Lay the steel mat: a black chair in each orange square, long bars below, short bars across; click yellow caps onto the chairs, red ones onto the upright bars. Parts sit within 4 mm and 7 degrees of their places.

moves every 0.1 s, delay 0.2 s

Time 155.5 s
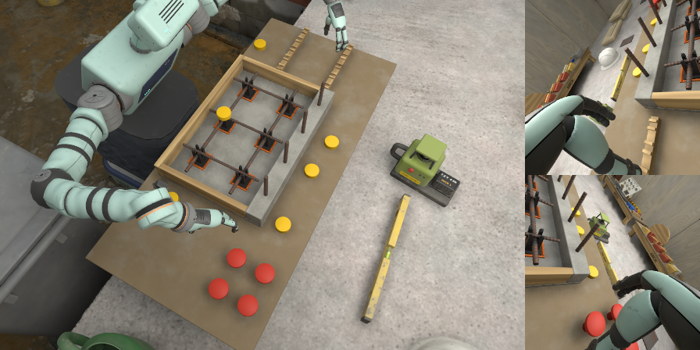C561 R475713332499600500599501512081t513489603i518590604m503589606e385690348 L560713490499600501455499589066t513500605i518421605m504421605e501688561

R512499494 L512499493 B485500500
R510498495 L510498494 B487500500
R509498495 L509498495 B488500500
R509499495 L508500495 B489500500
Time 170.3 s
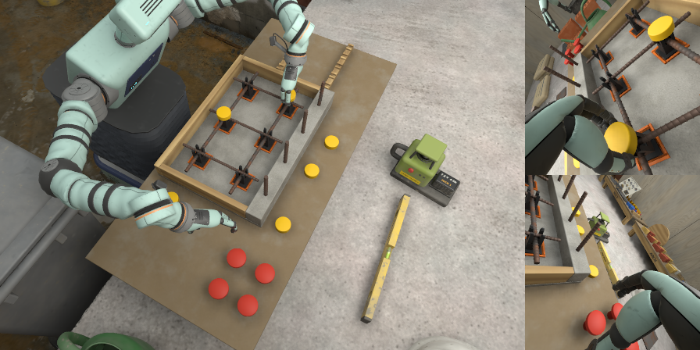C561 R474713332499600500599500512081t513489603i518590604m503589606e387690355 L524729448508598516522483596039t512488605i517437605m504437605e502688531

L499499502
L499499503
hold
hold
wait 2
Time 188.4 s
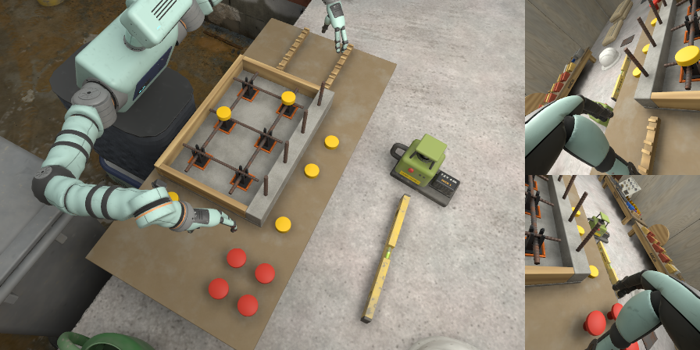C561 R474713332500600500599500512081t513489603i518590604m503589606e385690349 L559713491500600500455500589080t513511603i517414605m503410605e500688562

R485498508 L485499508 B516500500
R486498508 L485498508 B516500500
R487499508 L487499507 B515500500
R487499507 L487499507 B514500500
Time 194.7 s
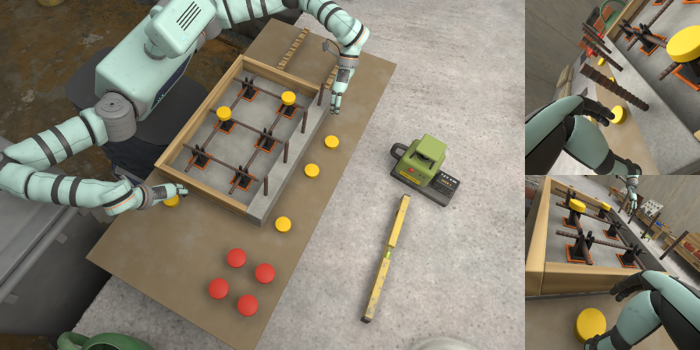C561 R438742367492596526596500528066t513501604i518579605m503578605e348694361 L562734440509600497535500594067t513500605i517419606m503421605e529699523

L493513463498515498500t500501500i500502500m500499500
R499498501 L493512469499511498500m500499500
L494510476499508498500e497516466
L496508485e498516476
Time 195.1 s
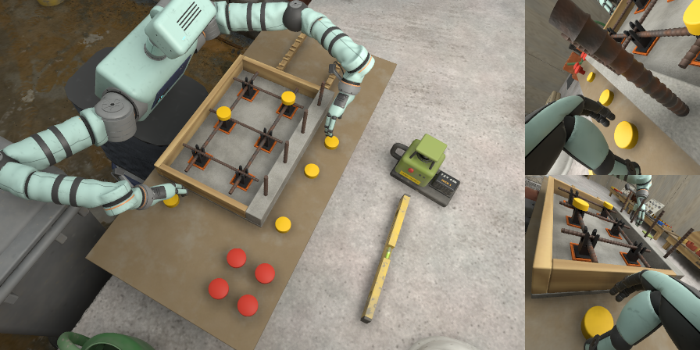C561 R437743368492596526596500528066t513501604i518579605m503578605e347694362 L560740424511599493556500583065t513500604i517421606m503421605e529704505

L498506493e499511486
L499502498
L499499500500500500500
hold
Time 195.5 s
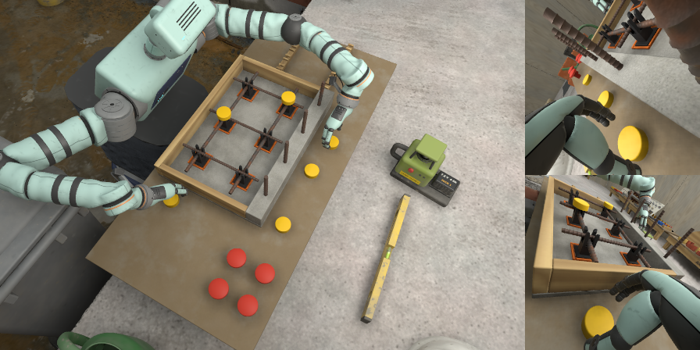C561 R437743368492596526596500528066t513501604i518579605m503578605e347694362 L559743419511599492558500581066t513500605i517422606m503421605e529709499

hold
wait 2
L500498503
hold
hold
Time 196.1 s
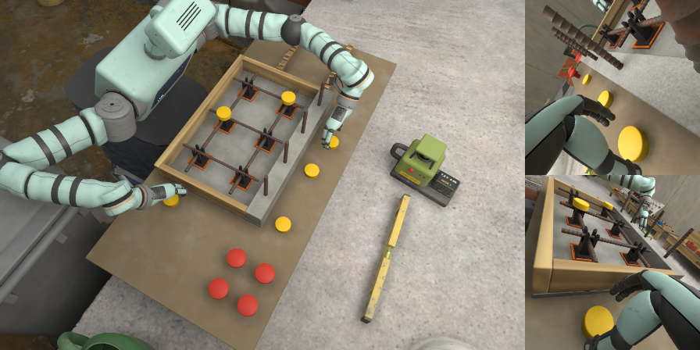C561 R437743368492596526596500528066t513501604i518579605m503578605e347694362 L559743419511599492558500581066t513500605i517422606m503421605e529709499

hold
L499503501t500496500i500503500m500505500
L499507501
L499510502t500496500i500503500m500505500
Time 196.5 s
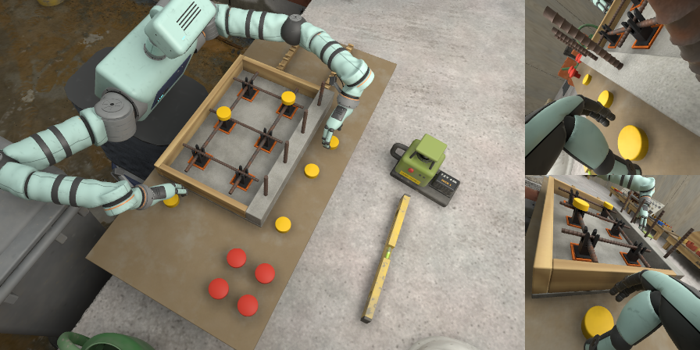C561 R437743368492596526596500528066t513501604i518579605m503578605e347694362 L559744419511599492558500581065t513500605i517422606m503422605e529709499

L499512502t500496500i500503500m500505500
L499509501t500496500i500504500m500505500
L499505501t500496500m500505500
L499502502t500496500i500504500m500505500
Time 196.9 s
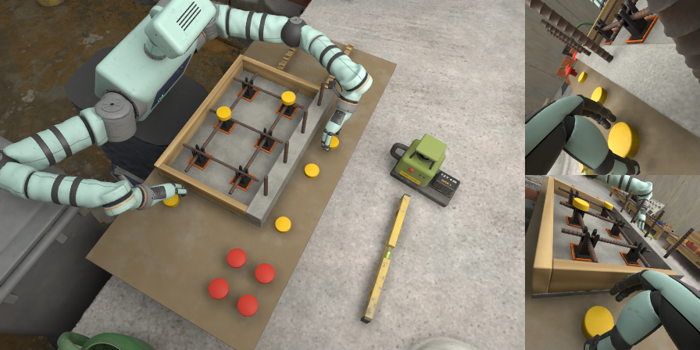C561 R437743368492596526596500528066t513501604i518579605m503578605e347694362 L559749419511599492558500581054t513495605i517426606m504429605e529712499

Lt500496500i500504500m500505500
Lt500496500i500504500m500505500
L499498501t500496500i500504500m500505500
Lt500496500i500504500m500505500
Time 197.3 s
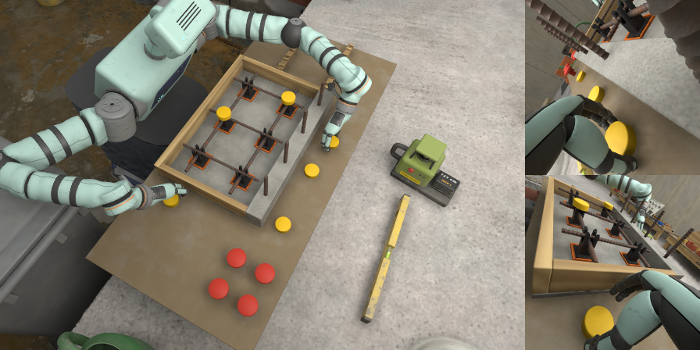C561 R437743368492596526596500528066t513501604i518579605m503578605e347694362 L559750419511599492558500581045t513491605i517430606m504435605e529712500

Lt500501500i500505500m500500499
Li500505500m500499500
Li500506500
L499494502t500499500i500501500
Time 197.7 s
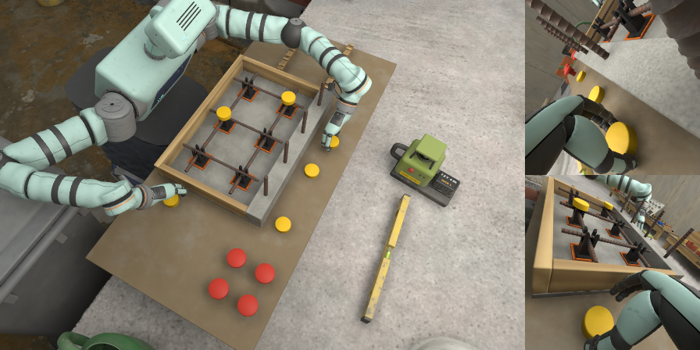C561 R437743368492596526596500528066t513501604i518579605m503578605e347694362 L559750419511599492558500581043t513491605i517435606m503435605e529712499

L499489502t500491499i500504499m500503499
L499482501t501484498i500507498m500505498
L499475501t501481497i500510497m500506498
L498465502t501483498i500510498m500505499
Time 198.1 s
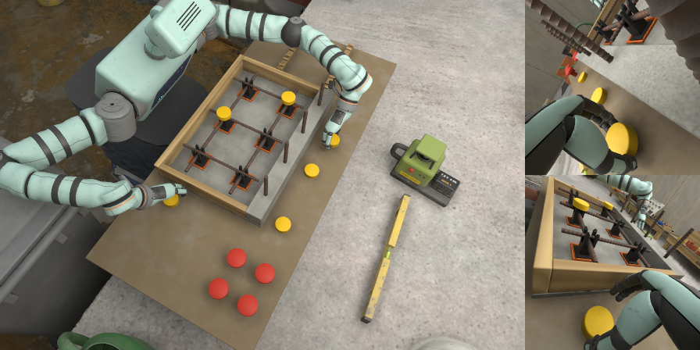C561 R437743368492596526596500528066t513501604i518579605m503578605e347694362 L559746419511599492558500581040t513489604i517437605m503436605e529710499

L496458502t501485498
L493452502t501488499i500508499m500504500
L489449503e495481492
L483449503e496483494
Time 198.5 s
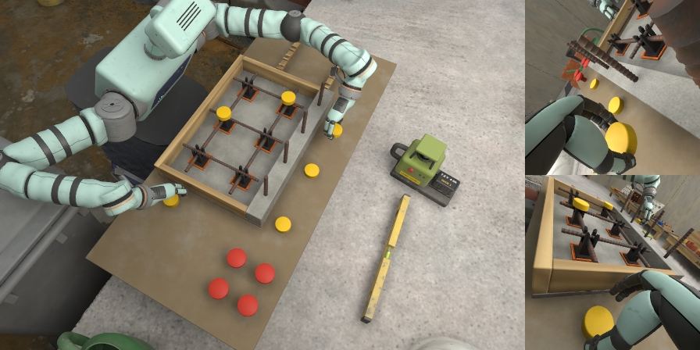C561 R437743368492596526596500528066t513501604i518579605m503578605e347694362 L558728419511599492559500581039t513489604i518437605m503437605e528702498

L477453502501499499500t501487498i499509499
L468459500502498498500t501485498i499510499m500505499
L460466499503497498500t501483497i499511498
L454476498504496498500m500506498
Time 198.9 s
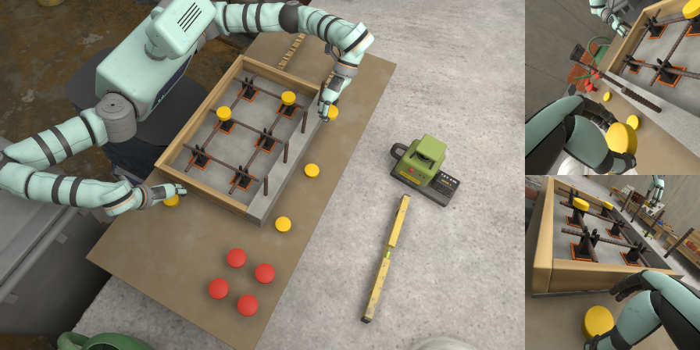C561 R437743368492596526596500528066t513501604i518579605m503578605e347694362 L548708419513599494557497582039t513489604i518437605m503437605e526693498

L450486497504496498500
L450499496504497498500t501483497
L451510496504497498500
L455521497504497498500
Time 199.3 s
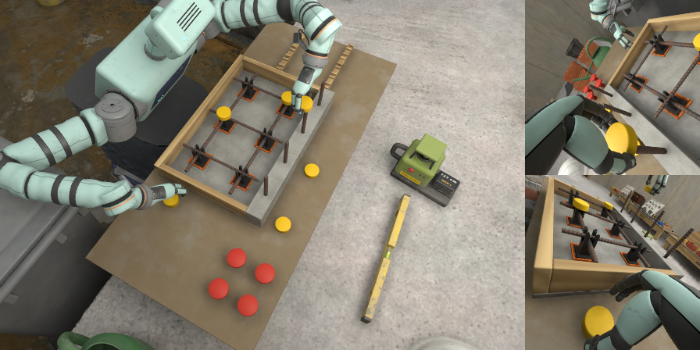C561 R437743368492596526596500528066t513501604i518579605m503578605e347694362 L527702417518598501552490585039t513489604i517437605m503437605e525687501

L461531498503497499500
L470536498503497500500
L478537499502498500500
L486532500
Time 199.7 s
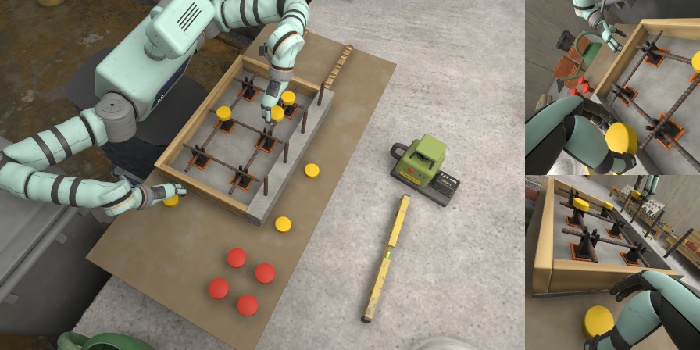C561 R437743368492596526596500528066t513501604i518579605m503578605e347694362 L510715416520598507547484587039t513489604i517437605m503437605e525689501

L493525501500500500500
L497517502t501485498i500509498m501504499
L499510502t501488499i500508499
L500504501
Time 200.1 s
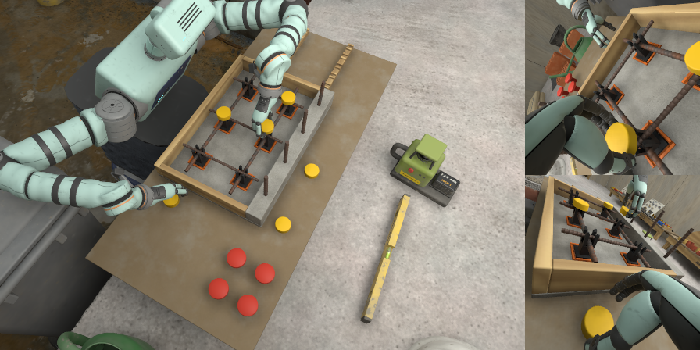C561 R437743368492596526596500528066t513501604i518579605m503578605e347694362 L506727416521597508546483587039t513489604i517437605m503437605e527694500

hold
Lm500503499
hold
L499499501
L499502500501500499500
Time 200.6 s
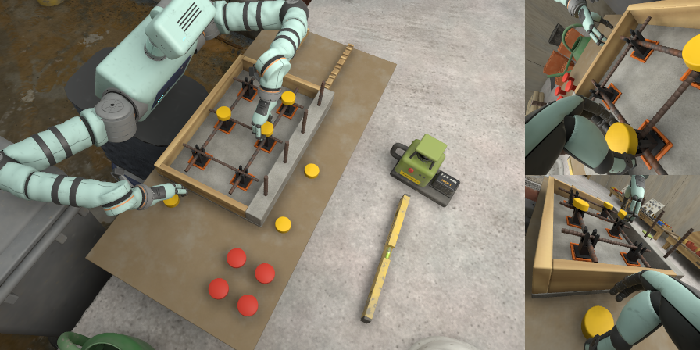C561 R437743368492596526596500528066t513501604i518579605m503578605e347694362 L506728416520598508546483587039t513489605i518437606m504437605e527695501

L498506500503500498500
L499506500
L500503502
L501501504
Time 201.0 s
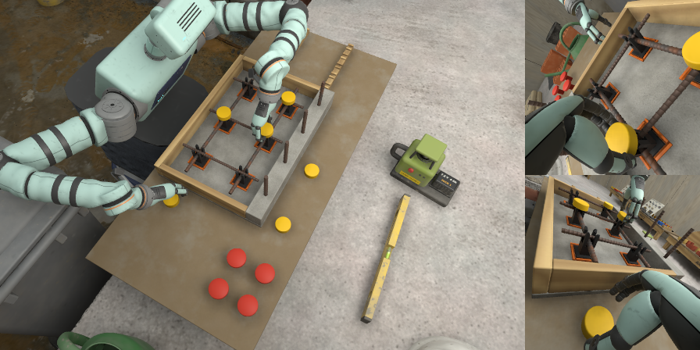C561 R437743368492596526596500528066t513501604i518579605m503578605e347694362 L506731415522597511546480586039t513489605i518437606m503437605e527695499

L501500506499500501500
L501500505495500503500e503506511
L502501504490500505500
L501502503490500505500
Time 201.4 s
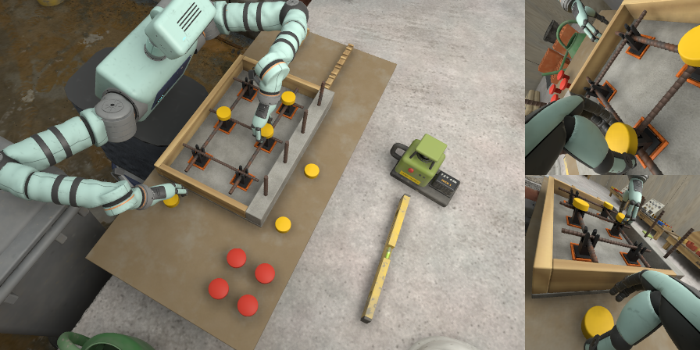C561 R437743368492596526596500528066t513501604i518579605m503578605e347694362 L506732416521597509546482587039t513489605i518437606m503437605e528697502

L500503501492500505500
L499501500495500503500
hold
Lt501485498i499509498m500504500
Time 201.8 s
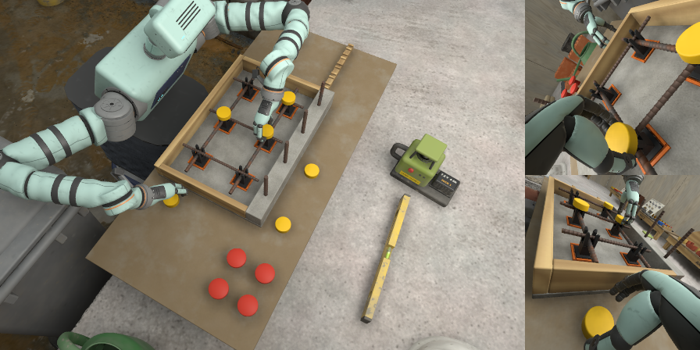C561 R437743368492596526596500528066t513501604i518579605m503578605e347694362 L506733416514599496547497588039t513489605i518437606m503437605e529702507

Lt501487498i499508498
Lt501490499i500506499m500503500
L500498501t500497500i500502500m500501500
Lt500501500i500499500m500499499
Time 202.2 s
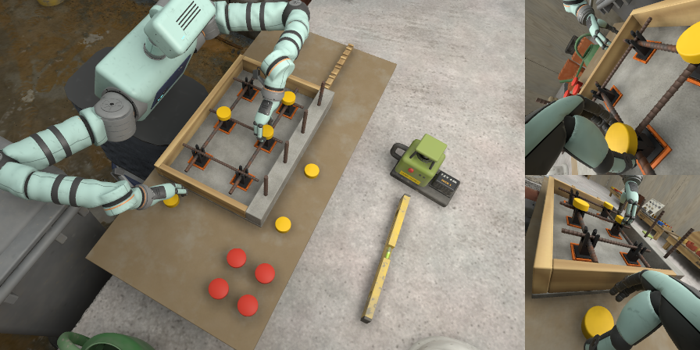C561 R437743368492596526596500528066t513501604i518579605m503578605e347694362 L506733416514599496547497588039t513489605i517437605m503437605e529702507

L499497501t500501500i500499500m500498499
L499496501t500502500i500498500m500497500
L499492502t500502500i500497500m500497500
L500489502t500505500i500493500m500494500
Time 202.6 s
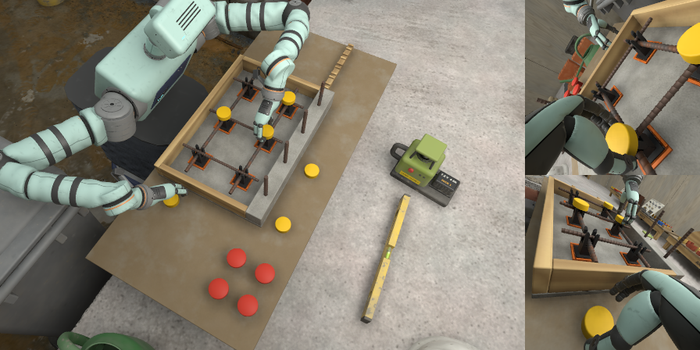C561 R437743368492596526596500528066t513501604i518579605m503578605e347694362 L506733416514599496547497588043t513492605i517436606m503435605e529702507

L502488505501500502500i500491500m500493500
L504489508501500505500t500502500i500494500
L507492513501500506500
L509497517502500506500t500499500
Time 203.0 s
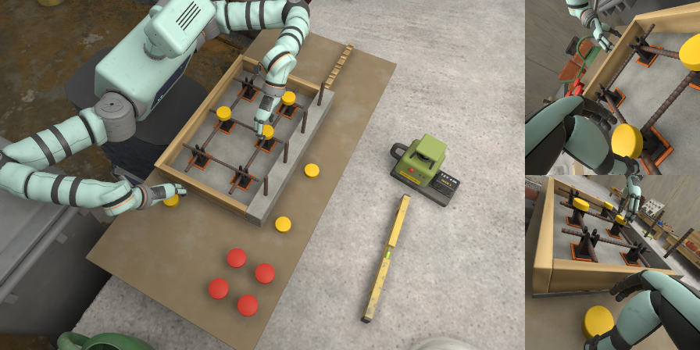C561 R437743368492596526596500528066t513501604i518579605m503578605e347694362 L507728418510599497547498588055t513496605i517428606m503429605e529700509

L508501515502500506500
L506504511502500506500
L503507507
L501510504
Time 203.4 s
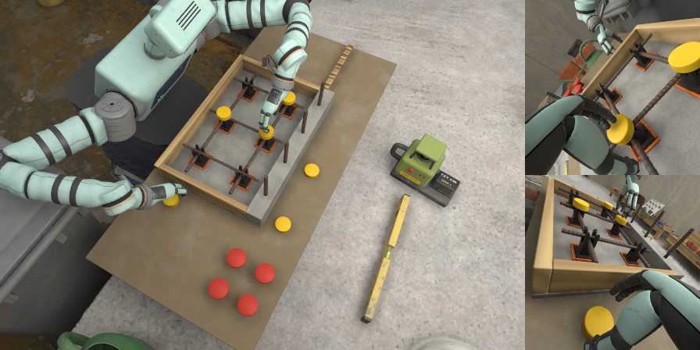C561 R437743368492596526596500528066t513501604i518579605m503578605e347694362 L510729424501600499547500588055t513495605i517427606m503428605e530702514

L500511502
L500512501
L501512501i501501500m501500501
L501512501
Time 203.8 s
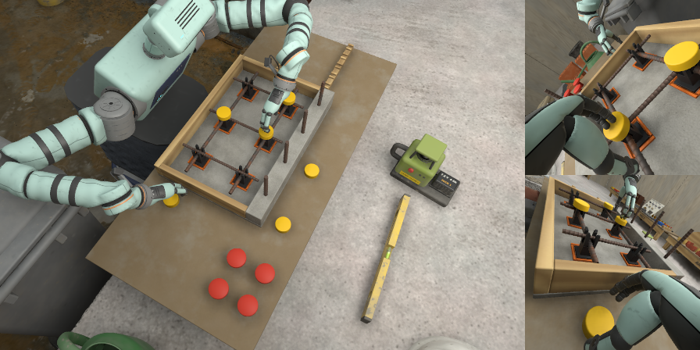C561 R437743368492596526596500528066t513501604i518579605m503578605e348694361 L510730425499600497547503588055t513495605i517427605m503427604e530704515

hold
Lm501500502
R500499500t500504500i500496500m500497500 L500511501t500503500i501498501m501496502
R501503500500499500500t500506500i500494500m500495500 L500508501t500505500i501494501m501493502
R501507500t500506500i500494500m500495500 L500503501i501493501m501491502
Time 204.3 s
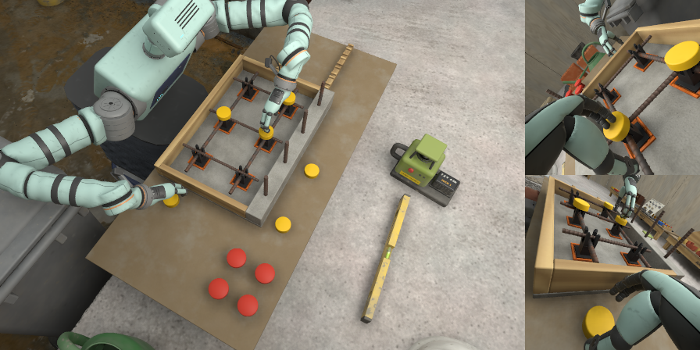C561 R437743368492596526596500528065t513501604i518579605m503578605e348694361 L510730424499600496547504588055t513495605i517427605m503427604e530705516

R501509500t500506500i500494500m500495500 L499494500i501493500m501491502
R500511500t500505500i500494500m500495500 L499483501
R498508500t500505500i500494500m500495500 L501471505502497499500i500499500m500496500
R498504502t500505500i500495500m500495500 L505465512501493499500i499502500m499502499
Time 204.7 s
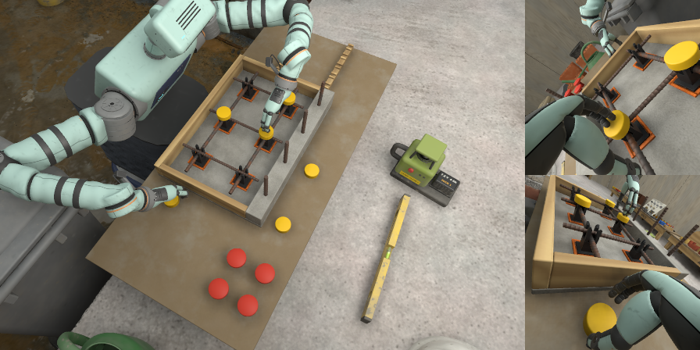C561 R438747368492596527596500529052t513507604i518571605m503572605e349694360 L511729425499600499547502588067t513499605i518420606m504419606e530702515

Rt500505500i500495500m500495500 L512465522500490499500m499504499
R500499501500500500500i500495500m500495500 L520468530500487500500
Rt500499500i500501500m500495500 L524474535500485500500
Ri500501500m500495500 L527480538500484500500
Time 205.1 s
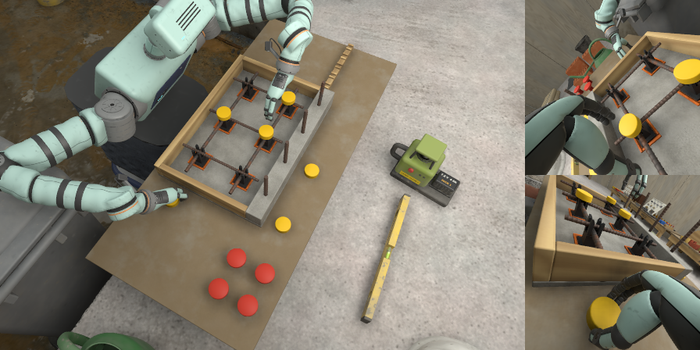C561 R437749368492596526596500529043t513511604i518566605m503567605e349694360 L515714431500600499536500593066t513500605i518421606m503420605e528693523

R499499501t500504500i500498500m500499500 L529486540500483500500
R499498501t501512499i500493499m500499499 L530490540501483500500
R499495501t501519498i500489499m500497499e501503498 L530494540501483500500
R500490500t501518497i499489498m500495498 L530497540500483500500
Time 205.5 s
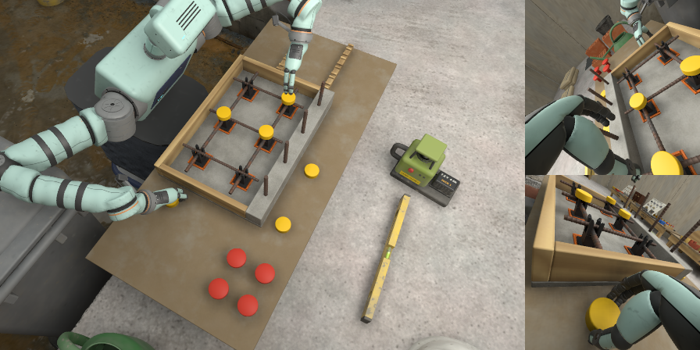C561 R438749368492596527596500529042t513510604i518566605m503564605e349694360 L527707448500600499512501599066t513500605i518421605m503421605e523691540

R504483498i499488498m500494499 L530499541500482500500e484499531
R508476495 L530500541501482500500
R516470492 L530502541501484500500
R525468492 L529504540500485499500
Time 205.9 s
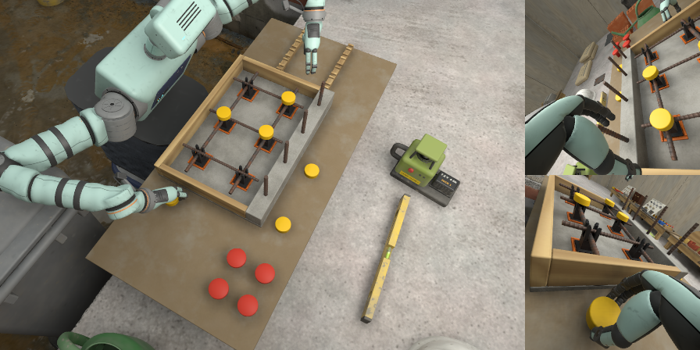C561 R439744367492596526596500529039t513513604i518565605m503565605e350694359 L541706466500600499485501599066t513500605i518421605m503421605e515690554

R533469497500499500500 L527506538500486499500
R539473503499498501500 L524506534501488500500
R544479511497494502500 L519506527501491500500
R547484519495490503500 L514507520500494500500
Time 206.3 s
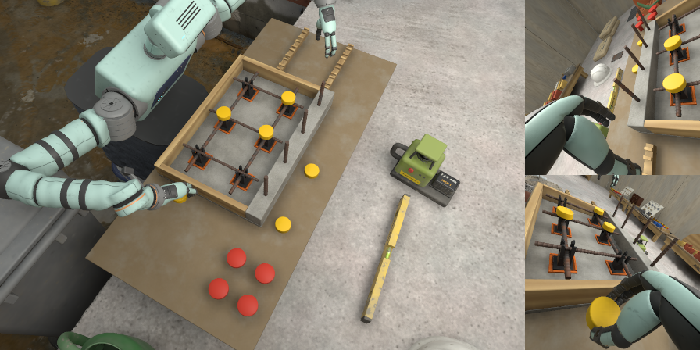C561 R451731364491596526595501530039t513513604i518565605m503564605e363692350 L554708483500600499463501593066t513500605i518421605m503421605e509691563

R547489525493488504500 L508507513500496500500
R546493528493488504500 L503505507
R543497528494490503500e566495495 L500502503
R538501526495492502500
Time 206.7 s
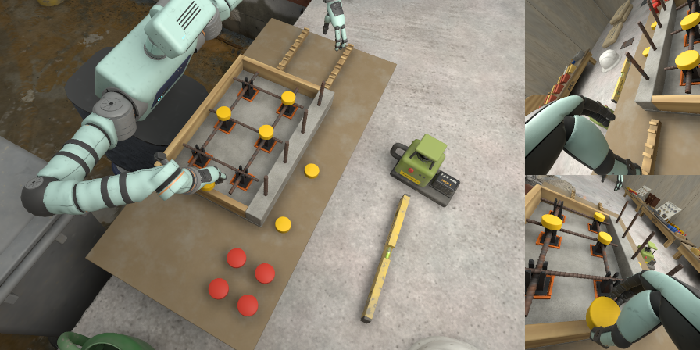C561 R472725373481597516589510544039t513513604i518565605m503564605e392691341 L559712491500600500455500589066t513500605i518421605m503421605e506691566

R530503521
R522505516
R513506510
R506506505
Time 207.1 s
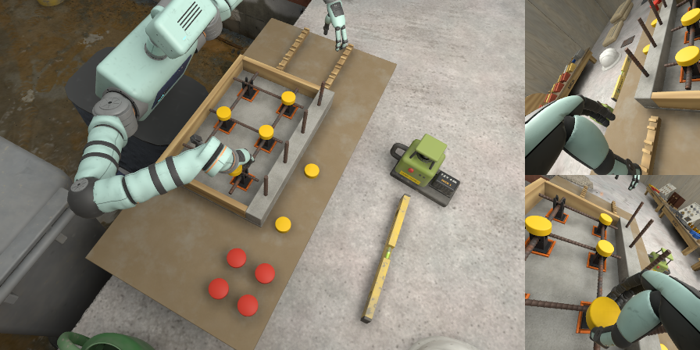C561 R488726383477597509584515552039t513513604i518565605m503564605e411689342 L560713491500600500455500589066t513500605i518421605m503421605e506692566

hold
hold
hold
hold
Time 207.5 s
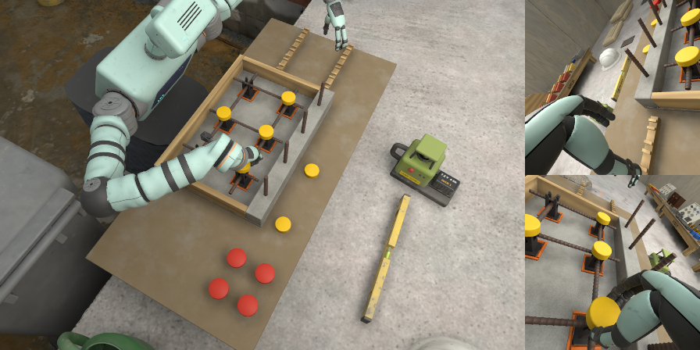C561 R491728385477597509584515552039t513513604i518565605m503564605e413690342 L559712491500600500455500589066t513500605i518421605m503421605e506692566

hold
L499499499
R498499500
Rt500516497
R499499500
hold
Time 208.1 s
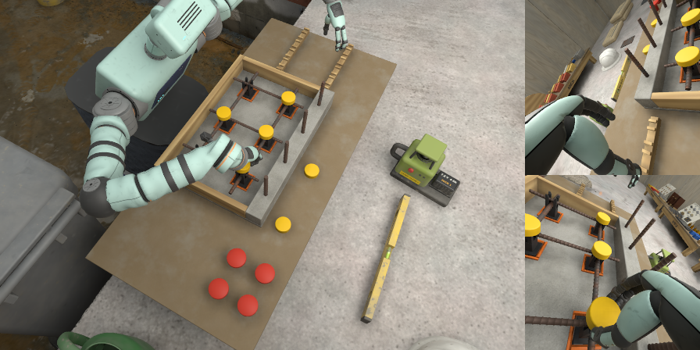C561 R490728385477597509584515552039t513513604i518565605m503564605e413690342 L559713491500600500455500589066t513500605i518421605m503421605e506692566

R499499500
R499502500500500501500
R499505499499500502500
R499505499
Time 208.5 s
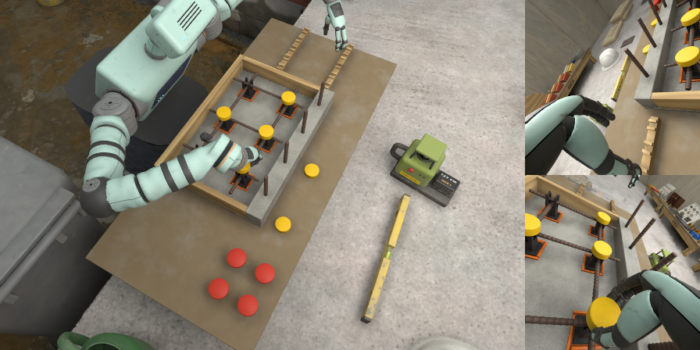C561 R490728385477597509584515552039t512513604i518565605m503565605e413690342 L559713491500600500455500589066t513500605i518421605m503421605e506692566

R499503499
R497501497
R496500496501500499500
R497500496505500497500
